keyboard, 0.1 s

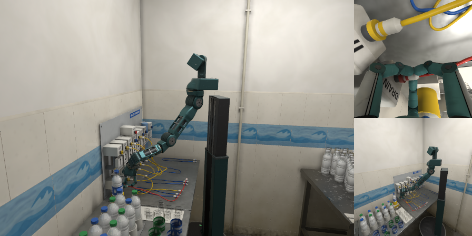R -337 770 1404, -18 98 -8, 57 3 -82, 10, tips 0 -8 135, 9 5 135, -18 10 136. Base. Camera 849, 0 20 98, 100 -1 0

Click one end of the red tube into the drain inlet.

> d5 f1 s2 x10 B 0 0 -0.1
